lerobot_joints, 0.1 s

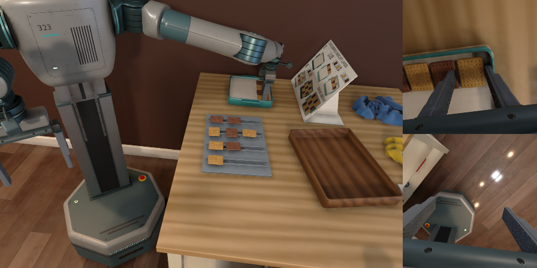R joints 87 40 -80 123 -87 98 -97, 495 -164 264, 0 0 -100, 0 -100 0, 128. L joints 80 41 115 82 93 66 110, 187 836 50, -8 5 -100, 82 -57 -9, 56. Torso joints 790. Base. Camera 1077 -32 774, -67 38 -64, 47 88 3
{"right_j1.pos": 87.1, "right_j2.pos": 40.3, "right_j3.pos": -79.6, "right_j4.pos": 123.1, "right_j5.pos": -87.3, "right_j6.pos": 98.3, "right_j7.pos": -97.2, "right_grip.pos": 100, "left_j1.pos": 80.1, "left_j2.pos": 41.4, "left_j3.pos": 114.6, "left_j4.pos": 82.3, "left_j5.pos": 93.4, "left_j6.pos": 66.2, "left_j7.pos": 109.8, "left_grip.pos": 44, "t1.pos": 790.4, "forward.pos": 0.0, "left.pos": 0.0, "turn_left.pos": 0.0}

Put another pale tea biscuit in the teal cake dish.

{"right_j1.pos": 87.1, "right_j2.pos": 40.3, "right_j3.pos": -79.6, "right_j4.pos": 123.1, "right_j5.pos": -87.3, "right_j6.pos": 98.3, "right_j7.pos": -97.2, "right_grip.pos": 100, "left_j1.pos": 80.9, "left_j2.pos": 41.2, "left_j3.pos": 113.8, "left_j4.pos": 82.8, "left_j5.pos": 93.0, "left_j6.pos": 66.9, "left_j7.pos": 109.6, "left_grip.pos": 49, "t1.pos": 790.5, "forward.pos": 0.0, "left.pos": 0.0, "turn_left.pos": 0.0}
